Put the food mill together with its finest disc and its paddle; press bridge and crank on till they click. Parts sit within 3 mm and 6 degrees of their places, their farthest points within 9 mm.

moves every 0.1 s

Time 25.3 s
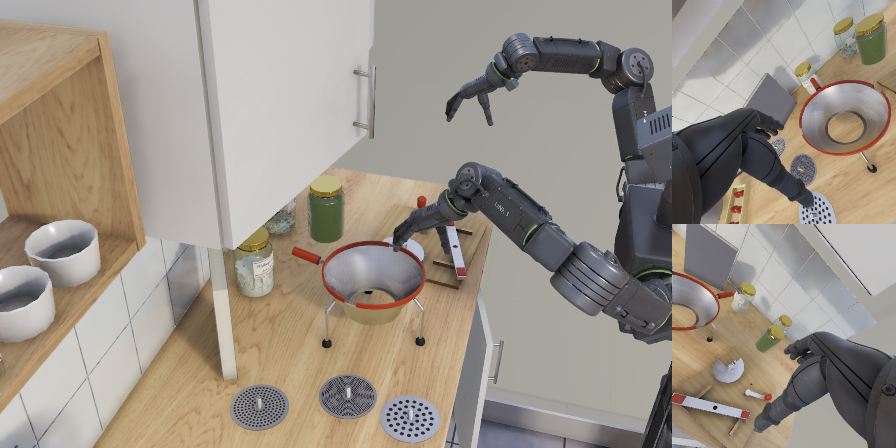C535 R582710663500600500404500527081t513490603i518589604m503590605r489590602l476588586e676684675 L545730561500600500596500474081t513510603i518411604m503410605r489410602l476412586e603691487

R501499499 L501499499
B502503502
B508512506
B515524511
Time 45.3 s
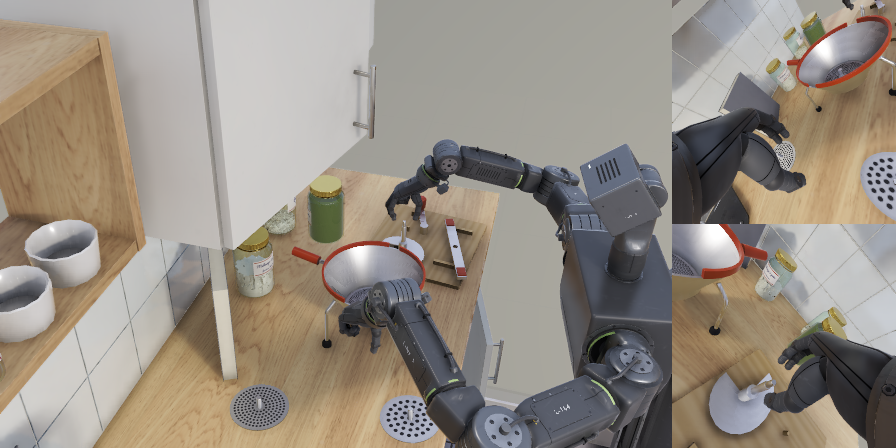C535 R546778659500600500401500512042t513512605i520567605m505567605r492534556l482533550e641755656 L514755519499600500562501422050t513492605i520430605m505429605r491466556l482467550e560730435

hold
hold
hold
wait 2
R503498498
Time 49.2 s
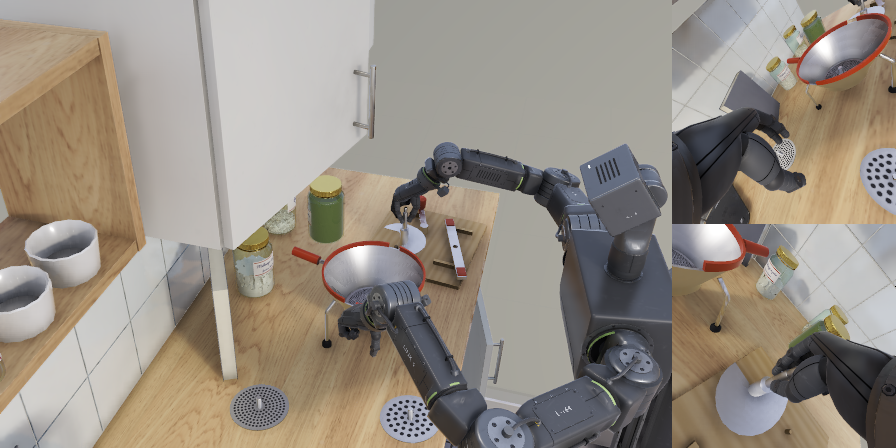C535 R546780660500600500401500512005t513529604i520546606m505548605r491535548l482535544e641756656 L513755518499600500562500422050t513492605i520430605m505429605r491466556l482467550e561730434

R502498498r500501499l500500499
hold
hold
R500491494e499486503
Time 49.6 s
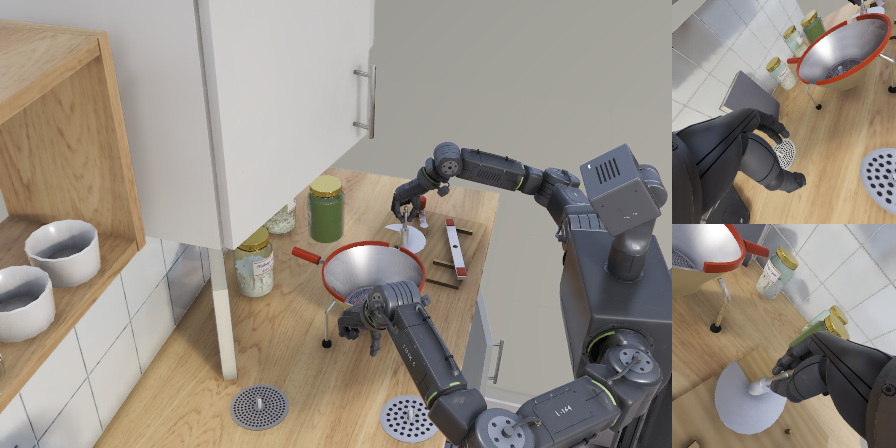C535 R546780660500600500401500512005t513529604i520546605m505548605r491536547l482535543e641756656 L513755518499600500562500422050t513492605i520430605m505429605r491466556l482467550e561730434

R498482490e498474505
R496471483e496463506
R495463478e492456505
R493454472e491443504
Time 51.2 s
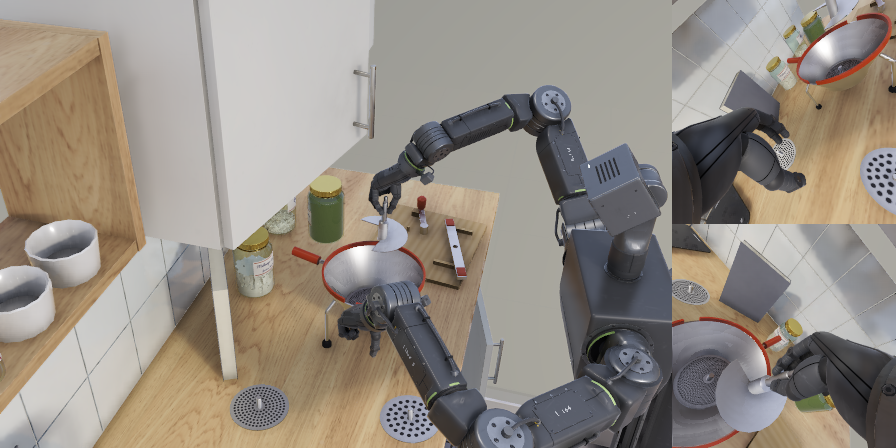C535 R528741609500600501401500512005t513530605i520546605m505548606r491536547l482535543e619693640 L513755518499600500562500422050t513492605i520430605m505429605r491466556l482467550e561730434

R486508450e467487474
R489508462e471499485
R493509474t499509497e476508494
R497510486e483511501
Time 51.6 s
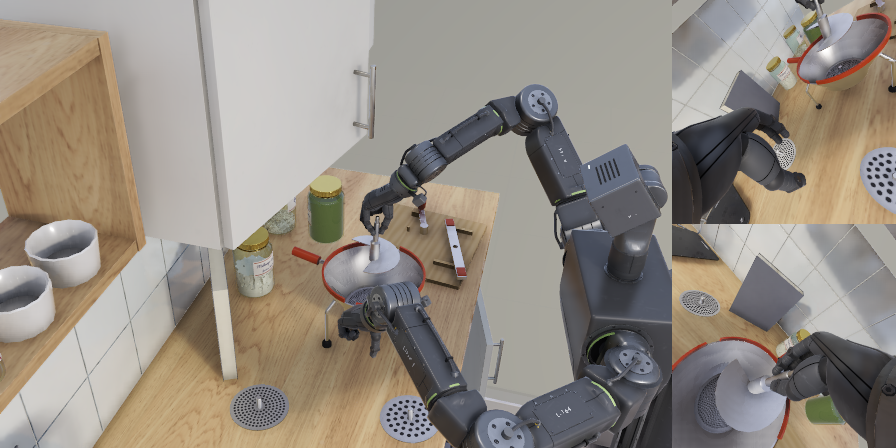C535 R523744595499600502401499512005t513530605i520546605m505548606r491536547l482535543e610690634 L513755517499600500562500422050t513492605i520430605m505429605r491466556l482467550e561730434

R500510495e489512504
R501510499
R502509500
R501506500
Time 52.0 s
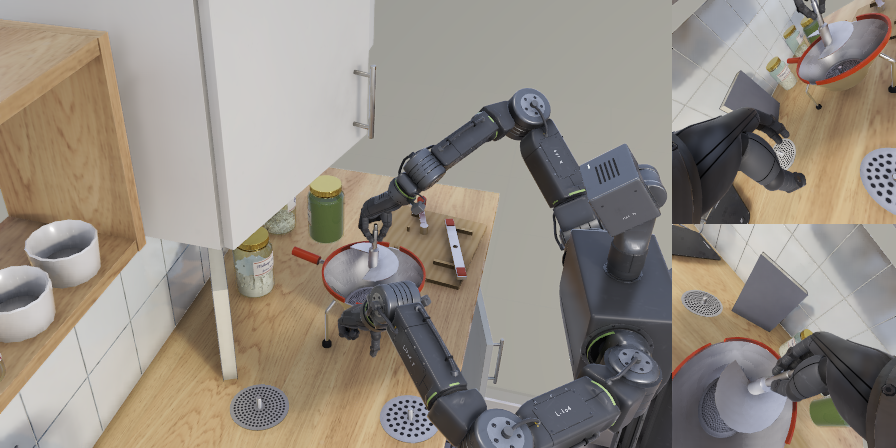C535 R522748594499600501401499512005t512530605i520546605m505548606r491536547l482535543e607693635 L513755518499600500562500422050t513492605i520430605m505429605r491466556l482467550e561730434

hold
R501501500
hold
hold
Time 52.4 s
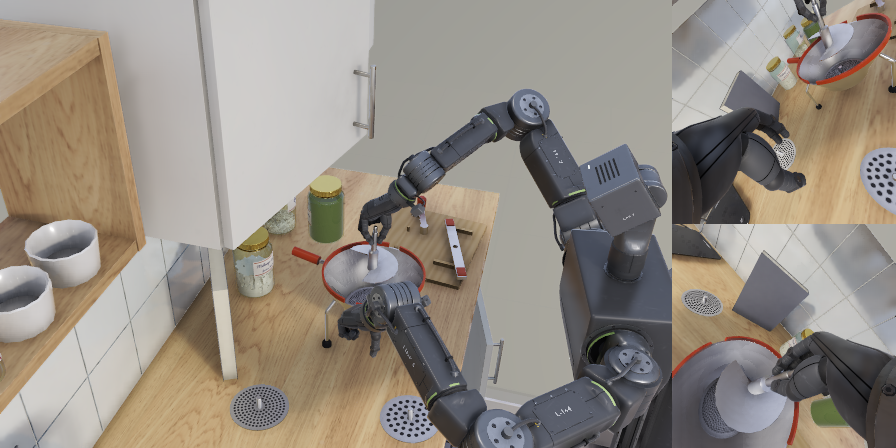C535 R522749594499600501401499512005t512530605i520546605m505548606r491536547l482535543e607693635 L513755517499600500562500422050t513492605i520430605m505429605r491466556l482467550e561730434

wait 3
R501499500
hold
hold
R502507501
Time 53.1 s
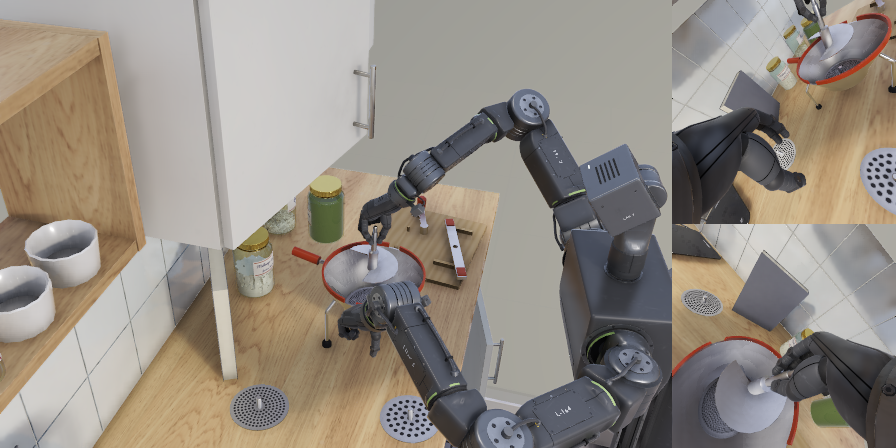C535 R522749594499600501401499512005t512530605i520546605m505548606r491536547l482535543e607693635 L513755518499600500562500422050t513492605i520430605m505429605r491466556l482467550e561730434

R503517501
R503529501
R503536501
R503537501
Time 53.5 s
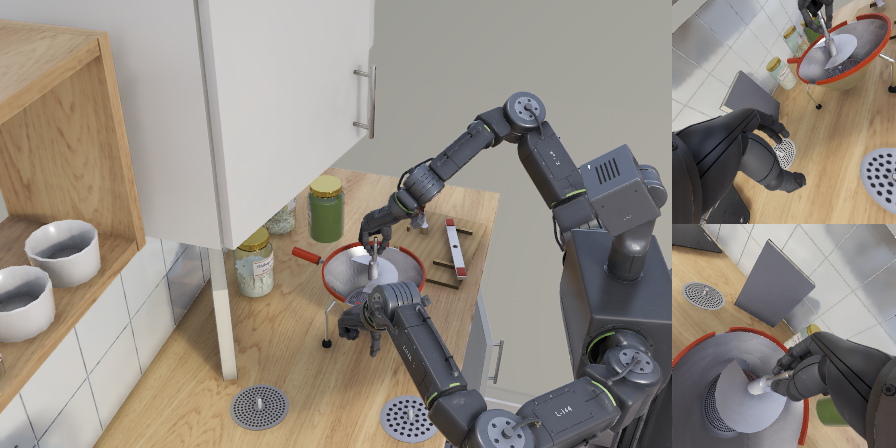C535 R523759594499600501401499512005t512530605i520546605m505548606r491536547l482535543e606695636 L513755518499600500562500422050t513492605i520430605m505429605r491466556l482467550e561730434

R503534501
R503527501
R503520501
R502513500
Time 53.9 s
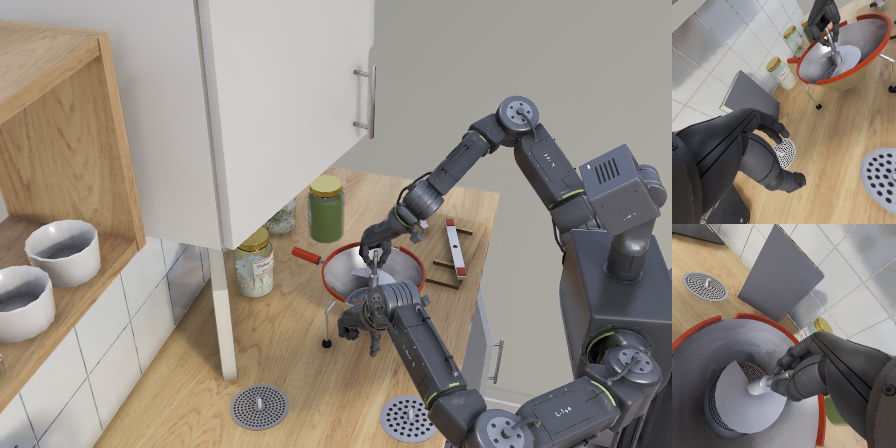C535 R523768595499600501401499512005t512530605i520546605m505548606r491536547l482535543e603698637 L513755518499600500562500422050t513492605i520430605m505429605r491466556l482467550e561730434

R502510500
R501510499
R501511499
R501513499
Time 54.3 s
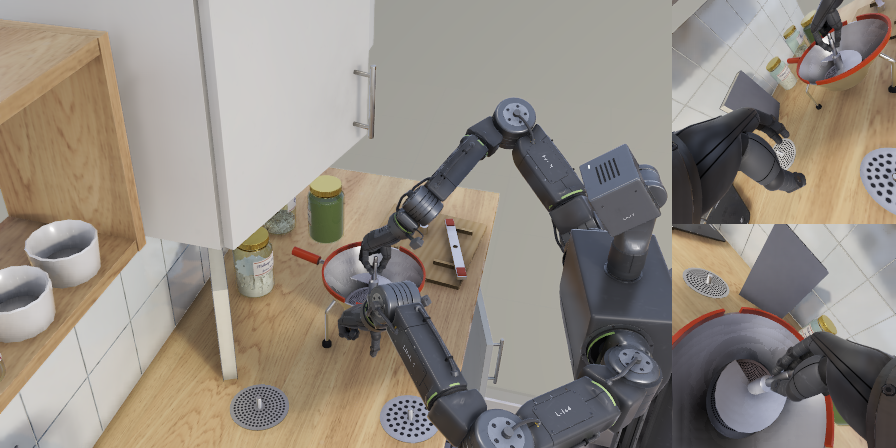C535 R523772595499600501401499512005t512530605i520546605m505548606r491536547l482535543e602699637 L513755518499600500562500422050t513492605i520430605m505429605r491466556l482467550e561730434

R501515499
R501514499
R501512499
R501508500i499497499m500494497
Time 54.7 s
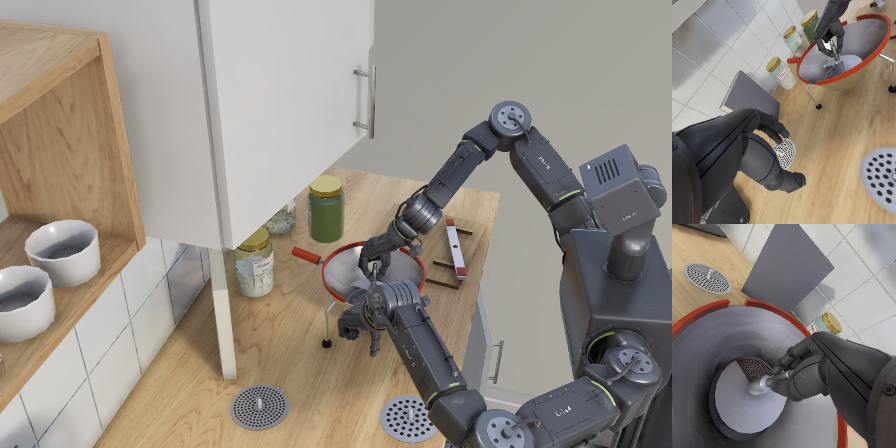C535 R523776594499600501401499512005t512530605i520546605m505548606r491536547l482535543e600701636 L513755518499600500562500422050t513492605i520430605m505429605r491466556l482467550e561730434

hold
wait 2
R501500500t500507498i500498500m500495498
Rt500502499i500499500m500498499
R501501500t500499500i500501500m500501500
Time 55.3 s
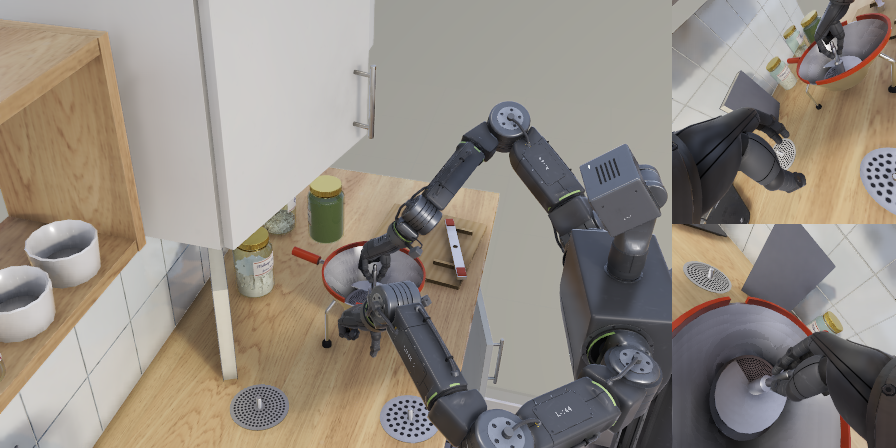C535 R523777594499600501401499512006t513529605i520546606m505548606r491536547l482535543e599701636 L513755517499600500562500422050t513492605i520430605m505429605r491466556l482467550e561730434

Rt500499500m500501500
Rt500498500i500502500m500502500
R502498500t500498500i500503500m500503500
R502490500t500495500i500507500m500506500r500499501l500500501
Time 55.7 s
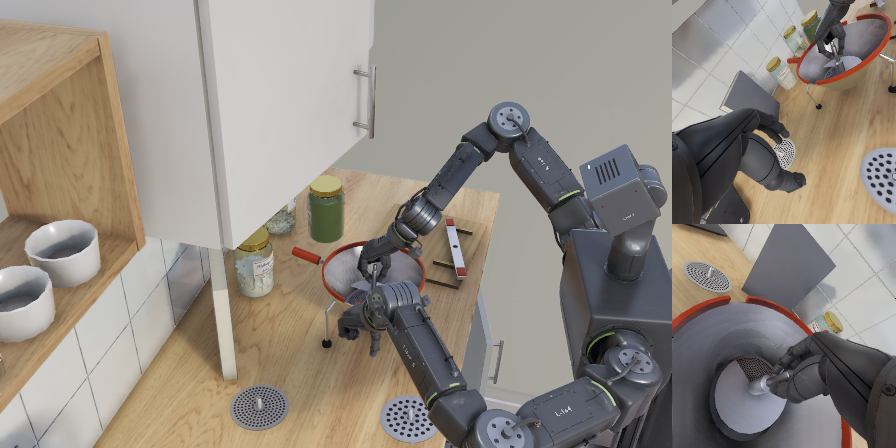C535 R523777595499600501401499512010t513527605i520548605m505550606r491536547l482535543e599702637 L513755517500600500562500422050t513492605i520430605m505429605r491466556l482467550e561730434

R503479502t500490500i500512500m500510500r500500503l501498502
R506469510500499500500t500486500i500515500m500514500r500499504l501498504e518495508
R511465522t500484500i500517500m500516500r500499502l500499503e528499516
R518470538500498500500t500487500i500513500m500513500r500498503
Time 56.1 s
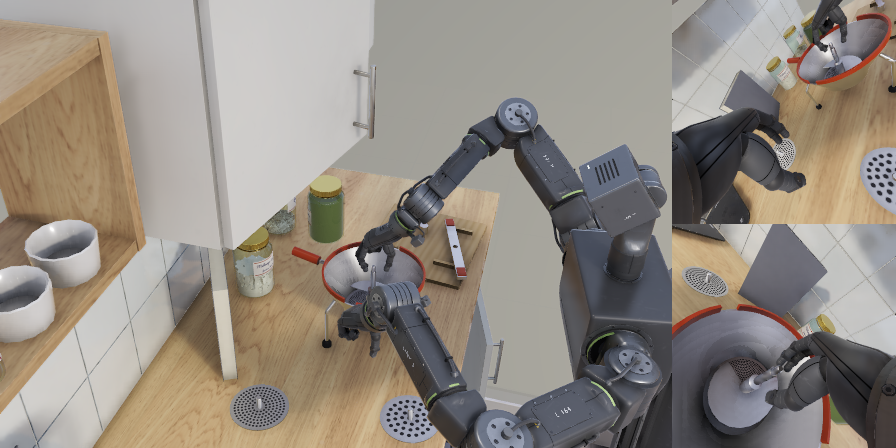C535 R524769597499600501401499511040t512513605i520565606m505566606r492535551l482533546e605700639 L513755517500600500562500422050t513492605i520430605m505429605r491466556l482467550e561730434

R524479552500498499500r500499503l500500501
R528487561500497499500r500499503l501500501
R530493565l501500501
R533498564500497500500r500500502l500500501
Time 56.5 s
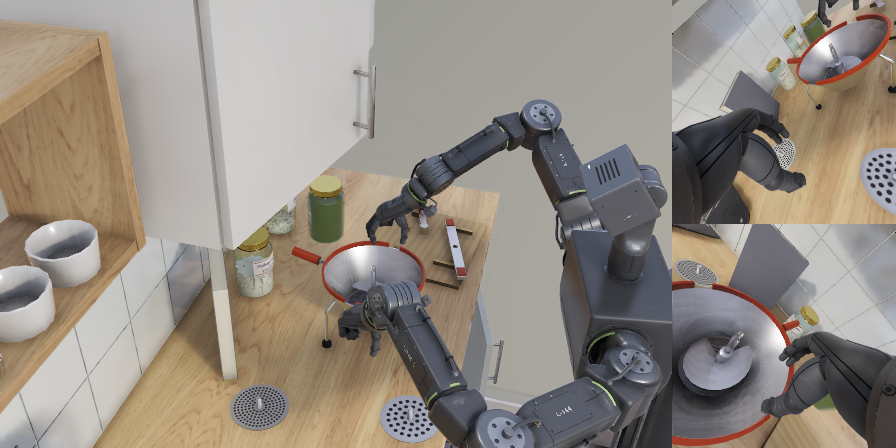C535 R533763616499600501400499509055t512505605i520573606m505573606r492533554l482533548e622708650 L513755518499600500562500422050t513492605i520430605m505429605r491466556l482467550e561730434

R536503563501497500500l500500501
R539510559501497499500l500500501
R542516554501497499500l500500501e538609510
R544523548500497499500l500500501e533607497
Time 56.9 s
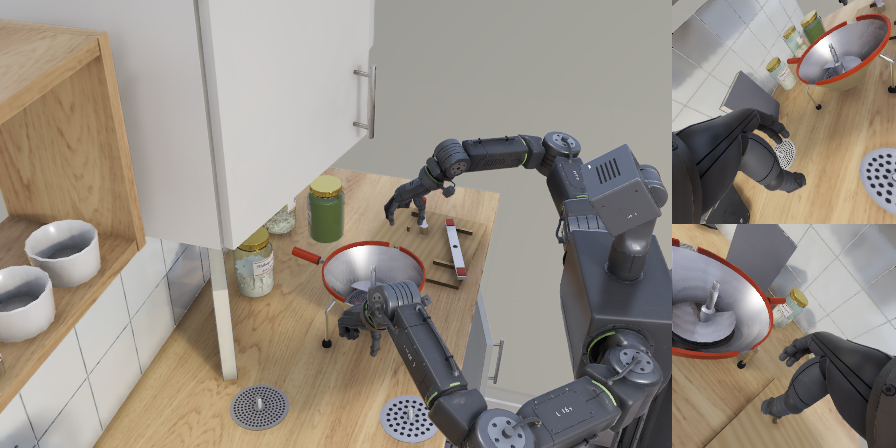C535 R545765636499600500400499505056t512505605i520573606m505573606r492534555l482533549e639737658 L514755518499600500562500422050t513492605i520430605m505429605r491466556l482467550e561730434

R548529546500497499500e536590486
R551534543501498498500l501500501e543564482
R554536540501498498500e549542480
R554537537e553524480
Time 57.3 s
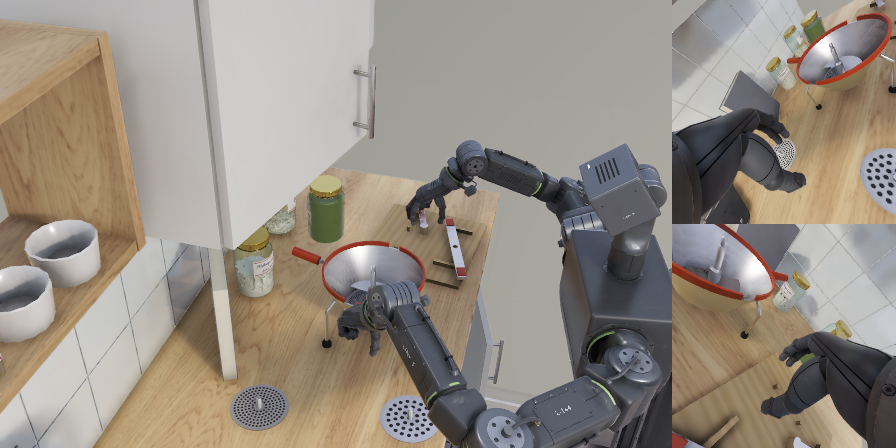C535 R561776650499600499400499501056t512505605i520573606m505573606r492534555l482533550e652764652 L513755518500600500562500422050t513492605i520430605m505429605r491466556l482467550e561730434

R552536536501499499500e553510481
R547532533501499499500e548498484
R540528528502498499500e537497486
R530523521
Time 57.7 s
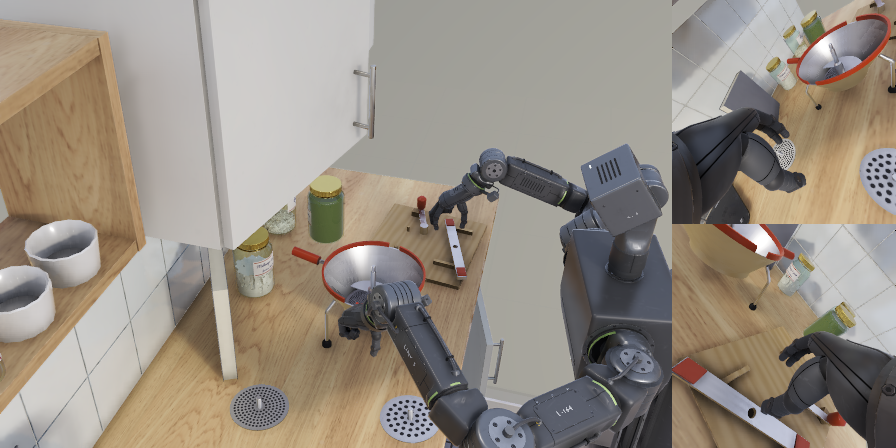C535 R577787660499600500400499500056t512505605i520573606m505573606r492534556l482533550e669766646 L514755518499600500562500422050t513492605i520430605m505429605r491466556l482467550e561730434

R520519513501499499500
R511515506
R505512502
R503508500
